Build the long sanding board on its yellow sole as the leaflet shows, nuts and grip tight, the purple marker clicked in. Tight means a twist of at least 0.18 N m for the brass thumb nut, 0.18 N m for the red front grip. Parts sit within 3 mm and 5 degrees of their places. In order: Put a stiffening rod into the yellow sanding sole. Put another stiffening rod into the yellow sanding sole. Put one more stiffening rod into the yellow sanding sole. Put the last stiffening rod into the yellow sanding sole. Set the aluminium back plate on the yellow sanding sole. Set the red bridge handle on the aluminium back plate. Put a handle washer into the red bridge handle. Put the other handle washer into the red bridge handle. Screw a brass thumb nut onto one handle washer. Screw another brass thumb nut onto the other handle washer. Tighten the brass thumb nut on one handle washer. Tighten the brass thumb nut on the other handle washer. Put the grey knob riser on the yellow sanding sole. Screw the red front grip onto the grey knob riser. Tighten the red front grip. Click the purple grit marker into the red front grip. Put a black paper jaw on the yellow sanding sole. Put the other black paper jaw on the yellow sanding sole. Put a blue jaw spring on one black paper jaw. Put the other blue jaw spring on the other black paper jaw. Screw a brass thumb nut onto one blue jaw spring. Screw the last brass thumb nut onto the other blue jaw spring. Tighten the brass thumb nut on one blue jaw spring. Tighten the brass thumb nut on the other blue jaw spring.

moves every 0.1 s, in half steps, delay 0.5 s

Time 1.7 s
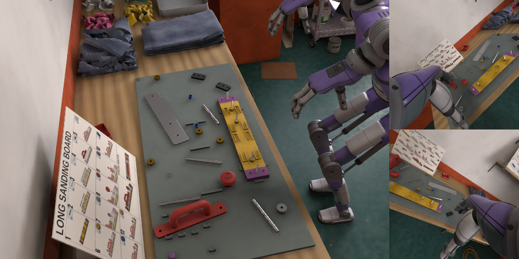C545 R569663527500600500400500502096t515488623i521606624m504606625r487607622e566629595 L566655419500600500600500498096t515512623i521394624m504394625r487393622e634665412

hold
B501502501
B504506504
B509512508
B514518513
B518524516
B521529519
B524533522
B525535524
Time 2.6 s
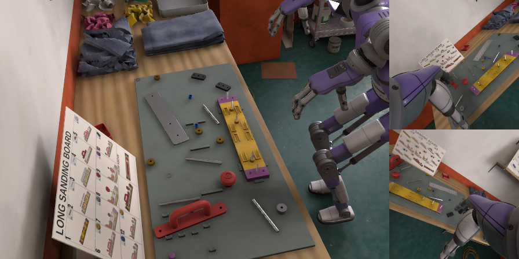C545 R569663525500600500400500501096t515488623i521606624m504606625r487607622e565629593 L566654417500600500600500499096t515512623i521394624m504394625r487393622e634665411

B526537526
B526537526
B526537525
B525535523
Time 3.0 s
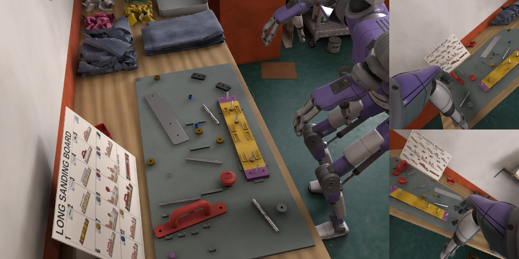C545 R561663510500600500400500496096t515488623i521606624m504606625r487607622e555629580 L564655402500600500600500504096t515512623i521394624m504394625r487393622e632665401

B523532521
B521528519
B517522516
B512517512
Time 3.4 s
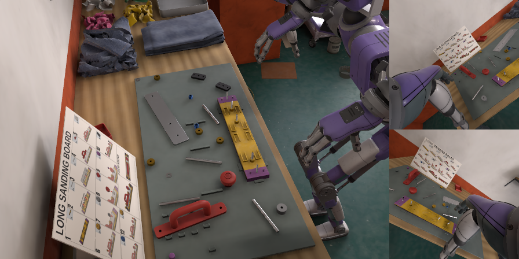C545 R552663487500600500401500488096t515488623i521606624m504606625r487607622e542629557 L564655380500600500599500512096t515512623i521394624m504394625r487393622e632665384

B508512508
hold
hold
hold
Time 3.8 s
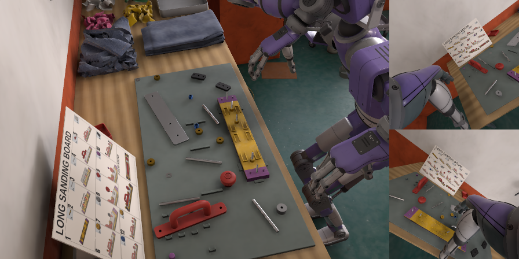C545 R546664468500600500402500482096t515488623i521606624m504606625r487607622e531629536 L564655361500600500598500518096t515512623i521394624m504394625r487393622e631665369

hold
hold
hold
R500490500e502492501 L502490501e496496500
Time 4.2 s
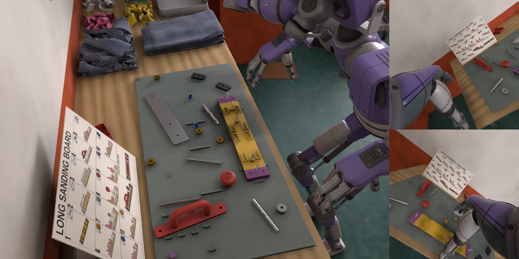C545 R545664461500600500402500481096t515488623i521606624m504606625r487607622e527629527 L564655355500600500598500519096t515512623i521394624m504394625r487393622e632665363

R502474501e504476502 L502474501e492484498
R502460501499500502500e507460503 L502460501499500502500e491468500
R500456500e506456505 L500456500e493464501
R500462500500500500500e506460505 L498460499500500500500e491464500
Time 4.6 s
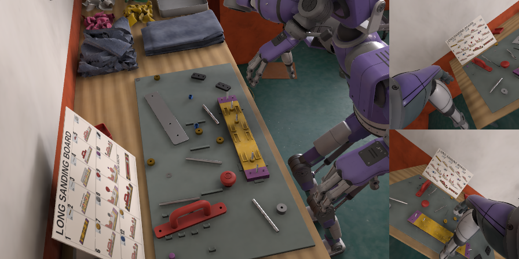C545 R545663462500600500402500481096t515488623i521606624m504606625r487607622e527629528 L564655356500600500598500519096t515512623i521394624m504394625r487393622e632665363

R498478499501500498500e503476503 L498478499e491478500
R498494499 L498496499501500498500e496494500
Le496504500
L500500500
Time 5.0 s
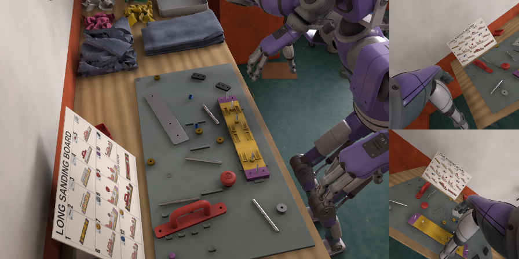C545 R545657462499600500402499481096t515488623i521606624m504606625r487607622e528625528 L565648356499600500598501519096t515512623i521394624m504394625r487393622e631662363

hold
hold
hold
R503502499499500497500
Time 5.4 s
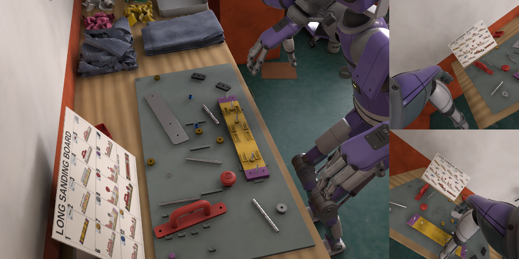C545 R545653462500600500402500481096t515488623i521606624m504606625r487607622e529619529 L564645356500600500598500519096t515512623i521394624m504394625r487393622e629657363

R508506497497502492500e498502504
R515512496494504484500e500498509
R522518495490506478500e500498513
R529522494489508471500e499500517
R537524491486510463500e498504519
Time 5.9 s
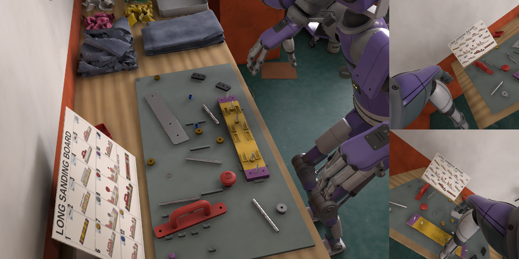C545 R545653462500600500402500481096t515488623i521606624m504606625r487607622e529619529 L564645356500600500598500519096t515512623i521394624m504394625r487393622e629657363

R544522489485516456500e499502522
R553520489485522447500e498502528
R561512486482528439500e500502529
R567502484482534433500e500500533
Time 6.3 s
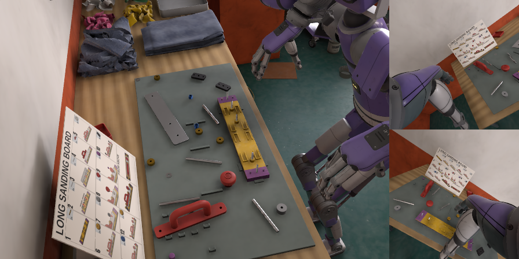C545 R549656461513599495402512483096t515488623i521606624m504606625r487607622e529619530 L564644356500600500598500519096t515512623i521394624m504394625r487393622e629657363

R568490481484542424500e501500536
R564474476485550416500e502502538
R554458469488558411500e501506540
R539442463490566405500e503506541
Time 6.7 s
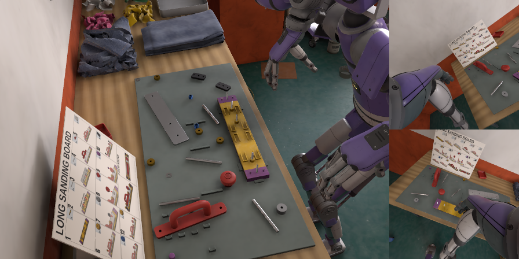C545 R561661458544588481410543493096t515488623i521606624m504606625r487607622e528620534 L564644356500600500598500519096t515512623i521394624m504394625r487393622e629657363

R519428458494574398500e505506542
R491418456496578393500e505510546
R461412456500582385500e508508545
R429416459501584382500e508510550
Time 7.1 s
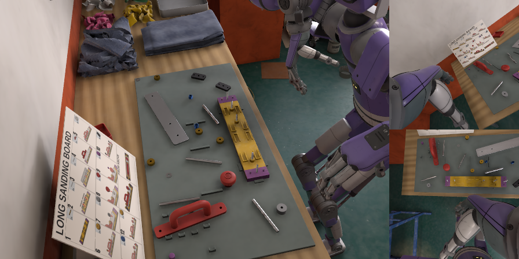C545 R576656452572550453448585510096t515488623i521606624m504606625r487607622e528620541 L564644356500600500598500519096t515512623i521394624m504394625r487393622e629657363

R397426466503584378500e510510546
R367444479504586375500
R343464497503588374500
R329488519500588375500
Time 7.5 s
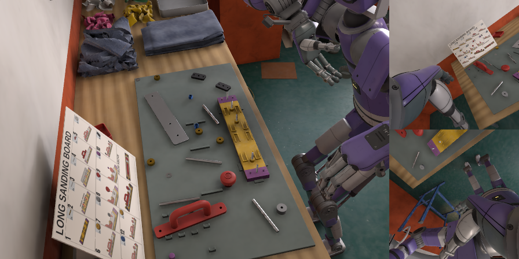C545 R577638442552498415528595514096t515488623i521606624m504606625r487607622e529621550 L564644356500600500598500519096t515512623i521394624m504394625r487393622e629657363

R328516540497586378500
R331542561496588379500
R344564581493588385500
R361582597491588390500
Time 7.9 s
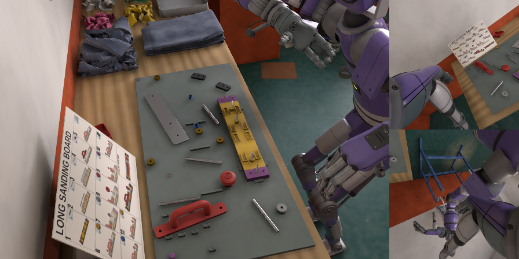C545 R551624435481485403590537477096t515488623i521606624m504606625r487607622e531622559 L564645356500600500598500519096t515512623i521394624m504394625r487393622e629657363

R387596609492586397500
R415600615491582408500
R442600618494580418500e517510530
R464600618495576423500e518506528
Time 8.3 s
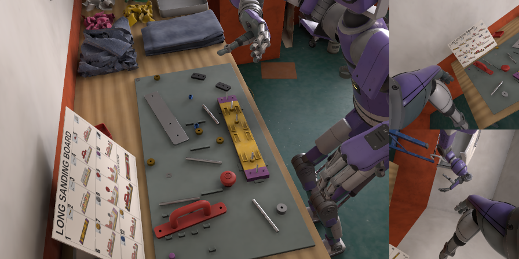C545 R514630445431528433557464426096t515488623i521606624m504606625r487607622e535624568 L564644356500600500598500519096t515512623i521394624m504394625r487393622e629657363

R482590611496572432500e516504523
R498582600498564442500e514504517
R511572591502558448500
R519560579505550456500
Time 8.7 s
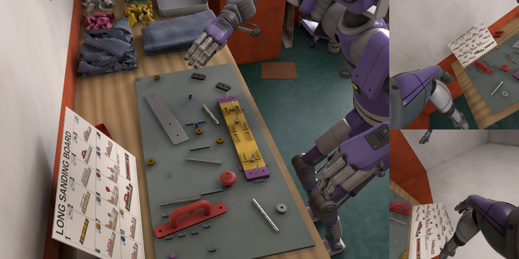C545 R492652469440575472472447420096t515488623i521606624m504606625r487607622e538627576 L564644356500600500598500519096t515512623i521394624m504394625r487393622e629657363

R521546565505542465500
R519536550504534473500
R517526539503526479500
R513516526502516486500
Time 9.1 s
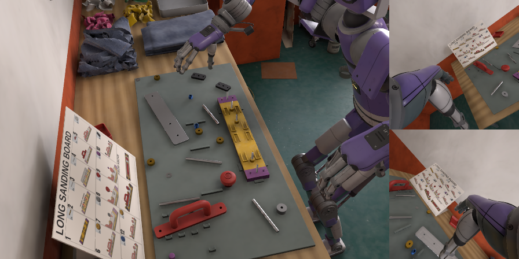C545 R490672493473596492418473449096t515488623i521606624m504606625r487607622e542629582 L564645356500600500598500519096t515512623i521394624m504394625r487393622e629657363

R506508511
R501504503501502498500
hold
hold
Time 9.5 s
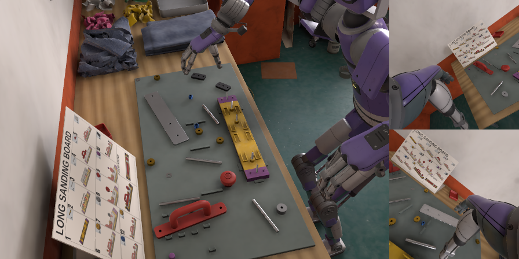C545 R495681506496600499403495475096t515488623i521606624m504606625r487607622e544630585 L564644356500600500598500519096t515512623i521394624m504394625r487393622e629657363

hold
Li499500500m500505500r500501500
Li497500500m500529496r500518501
Li495500500m501554477r501547490
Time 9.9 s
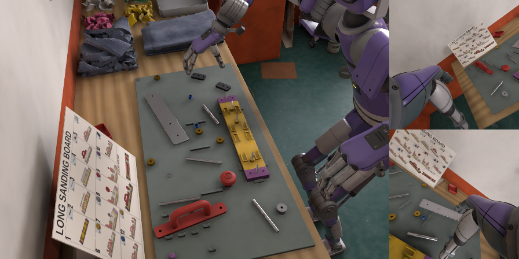C545 R496683508500600500402500480096t515488623i521606624m504606625r487607622e544631586 L564644356500600500598500519096t515512623i521394624m504394625r487393622e629657363

Li495500500m502554460r502563461
Lm502533455r502546449
Lm501511470r502520455
hold
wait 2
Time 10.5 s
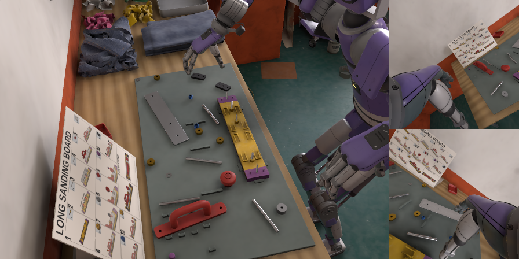C545 R496683508500600500402500480096t515488623i521606624m504606625r487607622e544631586 L564644356500600500598500519088t515512623i518394624m504423620r488413622e629657363

Lm500500499
Li500502501
L497498503500508500500t500494502i500512502
L492498507500518500500t500489502i500517499
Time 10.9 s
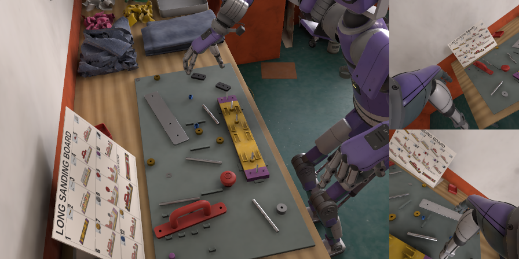C545 R496683508500600500402500480096t515488623i521606624m504606625r487607622e544631586 L564644356500600500598500519072t515512623i515395624m506456576r490460568e629657363

L485504518501536498500t500489501i500514497
L479514526501556498500t500489500i500510491
L472524531503570499500t500492496i501510484
L469532534503578499500t500491491i501511486
L468538536503580499500t500488483i501510491
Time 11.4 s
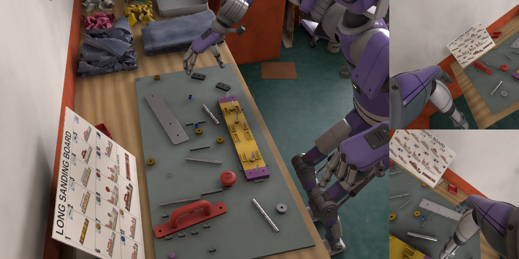C545 R496683508500600500402500480096t515488623i521606624m504606625r487607622e544631586 L564644357500600500599500515065t515510624i515402626m506456574r490460566e629657363

L468542536503580499500t500490485i501510498
L468544536504580500500t501488490i501511500
L470546537504580500500t501489496i500505500
L470548537504578502500t501490499i500505500
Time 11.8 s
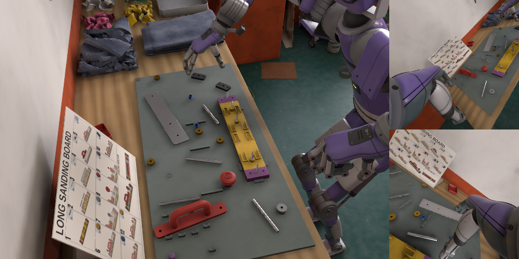C545 R496683508500600500402500480096t515488623i521606624m504606625r487607622e544631586 L559648362502600501596499473042t515495623i516420613m506456574r490460566e629654363

L468552536504578502500t500496500i500501499
L467554533504576500500t500499499i501506497m500500499r500500499
L468558536504576500500t500502500i500501500m500500501r500499500
L471560535504574502500t501497500i500501501m500500501
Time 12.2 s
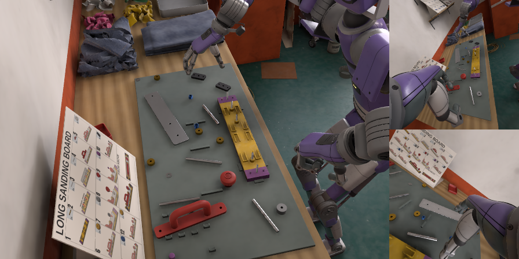C545 R496683508500600500402500480096t515488623i521606624m504606625r487607622e544631586 L552656370503600501565499424022t516482607i517432608m506456574r490460566e629641363

L472562533504574502500r500500501
L472564531504572500500t501496500
L472570531504570500500t500495498i501506497m500500499r500500499
R500500500 L473574530504566502500t501490496i502511495m500500497r500500497
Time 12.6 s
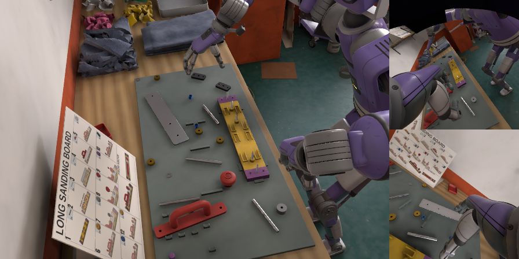C545 R496683508500600500402500480096t515488623i521606624m504606625r487607622e544631586 L546667377504600502514501401014t517475606i518436606m506456573r490460566e617623366

L475580530504566502500t500499500i500499500m501500500r499500500
L476586529504560502500m500500501r500500501
L478590525504554502500e437544526
L482596520504546502500e447558520
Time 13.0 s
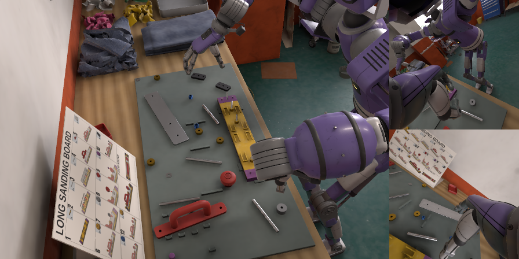C545 R496683508500600500402500480096t515488623i521606624m504606625r487607622e544631586 L540681384506600503462505408011t518472606i518435608m506457574r490460566e597621371

L486600516504536502500e458566514
L491590509501522503500e473556512
L497570503499510502500
L499544502
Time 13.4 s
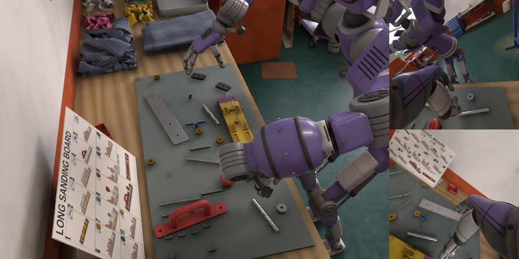C545 R496683508500600500402500480096t515488623i521606624m504606625r487607622e544631586 L535698390506600503425507434007t518469606i518437607m506457574r490460566e580626377

hold
L500502500
hold
hold
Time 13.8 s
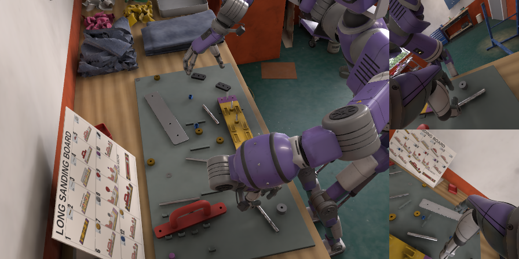C545 R496683508500600500402500480096t515488623i521606624m504606625r487607622e544631586 L532717393507600503412507453009t518470606i518435608m506457574r490459566e570639381

L499512502
L500530504
L500540504
L501540503
L499532502
